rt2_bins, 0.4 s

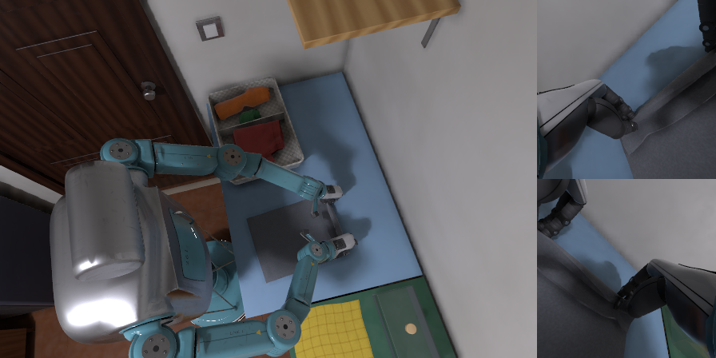R 621 -110 830, 27 0 -96, 96 0 27, 4, tips 17 32 125, 21 50 125, 3 51 126. L 627 66 822, -7 1 -100, -100 0 7, 3, tips 14 -33 124, 21 -52 126, 5 -51 126. Base. Camera 363 -256 2044, 5 37 -93, 95 -32 -7

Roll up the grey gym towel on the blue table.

0 128 128 128 128 128 128 255 128 128 128 128 128 128 128 128 128 126 129 135 126 124 128 255 128 128 128 128 128 128 128 128 128 128 128 128
